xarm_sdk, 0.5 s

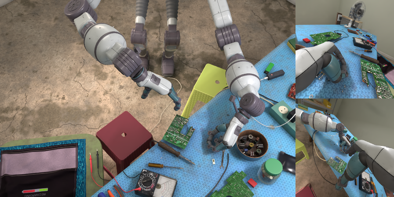R 931 49 198, 1 5 -100, 27 96 5, 119, tips 21 -14 152, 30 130 154, 6 130 154. L 1019 267 13, 3 -74 -68, -100 -4 0, 0, tips 24 -47 133, 28 -66 135, 9 -54 85. Camera 1746 44 1397, -56 -3 -83, -6 100 0
right.set_servo_cartesian([930.9, 49.5, 198.3, 177.0, -0.3, 164.6])
right.set_gripper_position(850)
right.move_thumb(21.3, -13.6, 151.9)
right.move_index(29.9, 129.6, 153.6)
right.move_middle(5.8, 130.3, 154.5)
left.set_servo_cartesian([1019.2, 267.2, 12.5, 179.9, -47.5, -87.9])
left.set_gripper_position(0)
left.move_thumb(24.3, -46.6, 133.0)
left.move_index(27.7, -65.6, 135.4)
left.move_middle(8.7, -54.1, 85.0)

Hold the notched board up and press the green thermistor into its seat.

right.set_servo_cartesian([930.9, 49.4, 198.3, 177.0, -0.2, 164.6])
right.move_thumb(21.2, -13.5, 151.9)
right.move_index(30.0, 129.5, 153.6)
right.move_middle(5.7, 130.2, 154.5)
left.set_servo_cartesian([1018.0, 273.5, 73.8, 179.6, -45.3, -87.6])
left.move_thumb(24.2, -48.0, 131.6)
left.move_index(27.9, -64.0, 134.0)
left.move_middle(8.6, -53.9, 85.6)
